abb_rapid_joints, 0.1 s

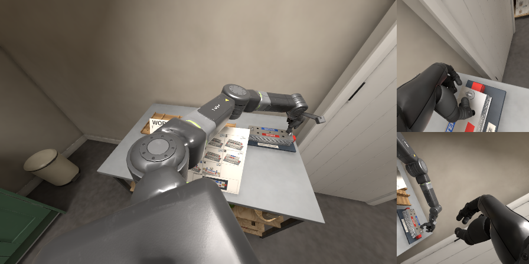R joints 102 45 -69 97 -53 45 135, 481 -30 507, 38 55 -74, -9 82 56, 14, tips 15 32 124, 24 61 126, 6 61 125, -10 40 66, -21 39 60. L joints 84 36 -98 48 76 -43 33, 692 356 101, -2 -3 -100, -98 -18 2, 17, tips 17 -25 107, 17 -70 108, 6 -44 74, -10 -40 66, -21 -39 60. Torso joints 293. Base. Head 67 44. Camera 45 76 626, 25 66 -71, 92 -39 -4
T_ROB_R: MoveAbsJ [102.4,44.6,-69.3,97.4,-53.2,44.7,134.6], vmax, fine, tool0;
T_ROB_R: g_MoveTo 13.8;
T_ROB_R: Set_thumb [15.3,32.4,124.4];
T_ROB_R: Set_index [24.2,60.9,125.8];
T_ROB_R: Set_middle [6.2,61.5,125.0];
T_ROB_R: Set_ring [-9.9,40.5,65.9];
T_ROB_R: Set_little [-21.0,38.8,59.8];
T_ROB_L: MoveAbsJ [84.1,35.9,-97.8,48.0,75.7,-43.4,32.6], vmax, fine, tool0;
T_ROB_L: g_MoveTo 17.2;
T_ROB_L: Set_thumb [16.8,-24.6,106.6];
T_ROB_L: Set_index [16.9,-69.8,107.8];
T_ROB_L: Set_middle [6.5,-43.8,74.2];
T_ROB_L: Set_ring [-9.7,-40.2,65.9];
T_ROB_L: Set_little [-21.1,-38.9,59.5];
Set_torso [292.8];
Set_base [0.0,0.0,0.0];
Set_head [67.1,44.4];

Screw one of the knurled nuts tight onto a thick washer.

T_ROB_R: Set_thumb [15.3,32.5,124.4];
T_ROB_R: Set_ring [-10.0,40.7,66.1];
T_ROB_R: Set_little [-20.7,38.8,59.8];
T_ROB_L: g_MoveTo 18.2;
T_ROB_L: Set_thumb [16.5,-23.8,107.1];
T_ROB_L: Set_index [16.9,-70.8,109.8];
T_ROB_L: Set_middle [6.5,-43.9,73.8];
T_ROB_L: Set_ring [-9.8,-40.3,65.9];
T_ROB_L: Set_little [-20.9,-38.8,59.5];
Set_base [-0.1,0.1,0.0];
